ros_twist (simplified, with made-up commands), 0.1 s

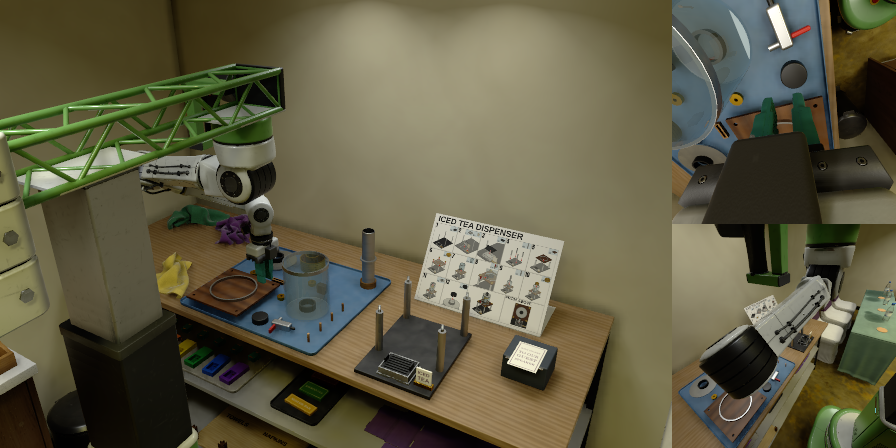R 543 142 166, 0 -1 -100, -99 12 0, 21. Base. Camera -685 -869 1073, 77 47 -42, 51 -86 -2

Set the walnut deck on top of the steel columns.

twist: {linear: {x: 0.137, y: 0.188, z: -0.067}, angular: {x: 0.03, y: -0.03, z: 0.12}}
gripper: {position: 0.021}
cmd_vel: {linear: {x: 0.000, y: 0.000}, angular: {z: 0.00}}
